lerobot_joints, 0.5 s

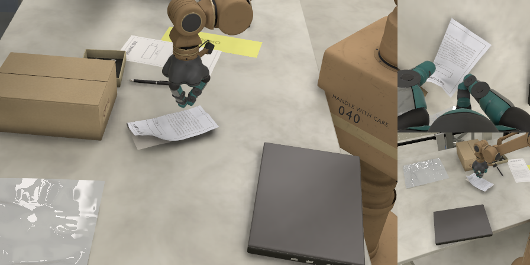R joints 25 48 130 1 91 -98, 600 -266 110, 0 2 -100, 30 95 2, 36, tips 0 -63 119, 10 6 120, -10 6 120. Torso joints 224. Camera 1387 549 910, -56 -54 -62, -72 69 4
{"j1.pos": 25.4, "j2.pos": 48.3, "j3.pos": 129.6, "j4.pos": 1.2, "j5.pos": 90.6, "j6.pos": -97.7, "grip.pos": 27, "thumb_x.pos": 0.0, "thumb_y.pos": -63.0, "thumb_z.pos": 119.2, "index_x.pos": 9.6, "index_y.pos": 5.6, "index_z.pos": 120.0, "middle_x.pos": -9.6, "middle_y.pos": 5.5, "middle_z.pos": 120.0, "t1.pos": 224.1}

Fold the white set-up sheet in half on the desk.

{"j1.pos": 25.6, "j2.pos": 50.9, "j3.pos": 125.2, "j4.pos": 1.2, "j5.pos": 90.2, "j6.pos": -97.8, "grip.pos": 27, "thumb_x.pos": 0.0, "thumb_y.pos": -62.8, "thumb_z.pos": 119.3, "index_x.pos": 10.6, "index_y.pos": 6.0, "index_z.pos": 120.4, "middle_x.pos": -10.1, "middle_y.pos": 5.7, "middle_z.pos": 120.0, "t1.pos": 224.1}
